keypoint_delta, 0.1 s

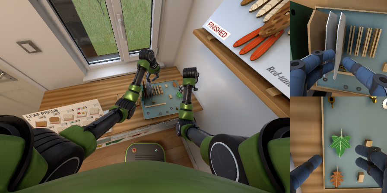R 335 677 475, -7 100 2, -94 -6 -35, 54, tips 0 -36 145, 12 35 147, -12 35 146. L 50 610 529, -12 99 -3, 97 12 20, 12, tips 0 15 145, 12 -14 147, -12 -14 147. Base. Head 1 59. Camera 1597, 0 85 52, 100 0 0

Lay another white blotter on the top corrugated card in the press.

R500500500504500501496499498t500500500i500500500m500500500 L491503497507500504515504506t500499500i500500500m500500500 B500500500
